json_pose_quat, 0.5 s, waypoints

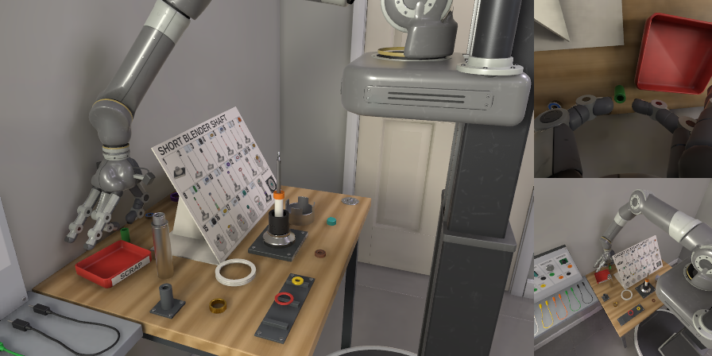R 683 147 830, 3 6 -100, 13 99 7, 26, tips 0 -26 158, 30 125 157, 0 23 160, -30 125 157. Base. Camera 22 885 1326, 33 -87 -38, -94 -35 -1
{"arm": {"position": [0.683, 0.147, 0.830], "rotation": [0.011, 0.066, 0.997, 0.033], "gripper": 0.026, "thumb": [0.000, -0.026, 0.158], "index": [0.030, 0.125, 0.157], "middle": [0.000, 0.023, 0.160], "ring": [-0.030, 0.125, 0.157]}, "base": [0.000, 0.000, 0.000]}

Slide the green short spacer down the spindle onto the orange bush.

{"arm": {"position": [0.686, 0.145, 0.804], "rotation": [0.010, 0.061, 0.997, 0.037], "ring": [-0.030, 0.124, 0.158]}}
